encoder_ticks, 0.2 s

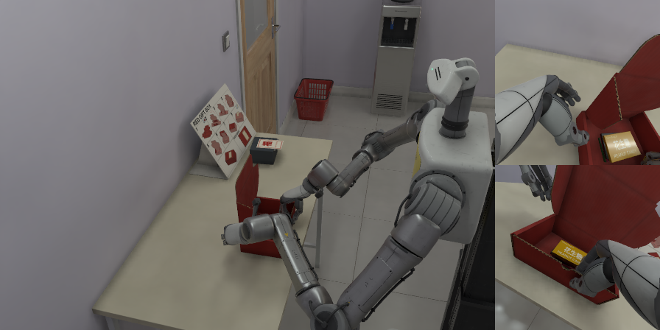R joints 29 42 -62 124 11 -75 76, 528 -102 902, -1 14 -99, 99 11 1, 0, tips 17 43 134, 20 56 135, 5 56 135, -11 56 131. L joints 26 31 -32 112 37 -66 83, 640 89 977, -3 -74 -68, -94 -20 26, 65, tips 12 -11 134, 25 -92 135, 7 -91 135, -11 -92 131. Torso joints 825. Base. Camera 163 1231 2064, 31 -78 -55, -94 -34 -5
2377,2525,1340,3458,2171,1192,2908,0,17,43,134,20,56,135,5,56,135,-11,56,131,2340,2401,1689,3321,2464,1292,2987,65,12,-11,134,25,-92,135,7,-91,135,-11,-92,131,825,0,0,2048

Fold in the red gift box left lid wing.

2376,2523,1340,3456,2172,1190,2909,0,17,45,133,24,56,135,5,56,135,-11,56,131,2322,2413,1682,3356,2439,1292,2978,51,13,-18,134,25,-84,135,7,-84,135,-11,-85,131,824,0,0,2048
